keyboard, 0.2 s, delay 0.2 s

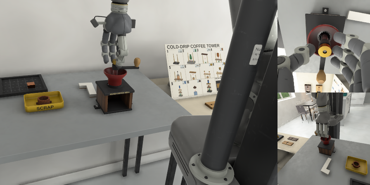R -59 289 887, 0 100 0, -43 0 90, 35, tips 0 -30 176, 30 28 178, 0 29 178, -30 28 178. Camera 491, 4 43 90, 100 -9 0

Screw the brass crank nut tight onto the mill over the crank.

> d1 q2
